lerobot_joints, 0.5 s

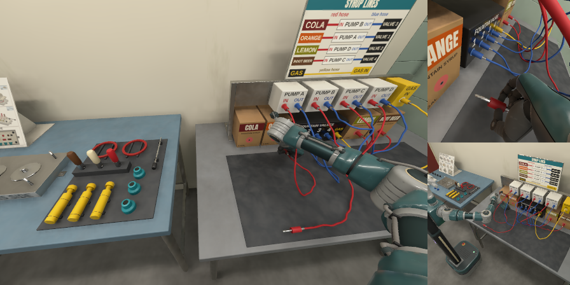R joints 72 55 -79 86 42 -94 126, 609 -394 54, 24 0 -97, 0 -100 0, 3, tips 17 34 105, 18 59 108, 6 46 63, -10 43 56, -22 41 51. Torso joints 597. Base. Head -6 41. Camera 137 -12 566, 75 -8 -66, -10 -99 0
{"j1.pos": 71.6, "j2.pos": 55.0, "j3.pos": -79.2, "j4.pos": 86.1, "j5.pos": 41.7, "j6.pos": -93.9, "j7.pos": 125.7, "grip.pos": 4, "thumb_x.pos": 16.6, "thumb_y.pos": 34.0, "thumb_z.pos": 105.4, "index_x.pos": 18.4, "index_y.pos": 59.3, "index_z.pos": 108.2, "middle_x.pos": 6.5, "middle_y.pos": 45.5, "middle_z.pos": 62.5, "ring_x.pos": -9.9, "ring_y.pos": 43.0, "ring_z.pos": 56.0, "little_x.pos": -21.7, "little_y.pos": 41.4, "little_z.pos": 51.3, "t1.pos": 597.1, "forward.pos": 0.0, "left.pos": 0.0, "turn_left.pos": 0.0, "pan.pos": -5.9, "tilt.pos": 41.0}

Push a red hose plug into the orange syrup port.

{"j1.pos": 71.6, "j2.pos": 51.8, "j3.pos": -80.6, "j4.pos": 80.3, "j5.pos": 40.9, "j6.pos": -90.7, "j7.pos": 125.0, "grip.pos": 0, "thumb_x.pos": 20.8, "thumb_y.pos": 56.5, "thumb_z.pos": 91.6, "index_x.pos": 23.6, "index_y.pos": 36.3, "index_z.pos": 91.0, "middle_x.pos": 6.5, "middle_y.pos": 45.5, "middle_z.pos": 62.4, "ring_x.pos": -10.2, "ring_y.pos": 42.5, "ring_z.pos": 56.2, "little_x.pos": -21.3, "little_y.pos": 41.4, "little_z.pos": 51.4, "t1.pos": 597.1, "forward.pos": 0.0, "left.pos": -0.2, "turn_left.pos": 0.0, "pan.pos": -5.9, "tilt.pos": 41.1}
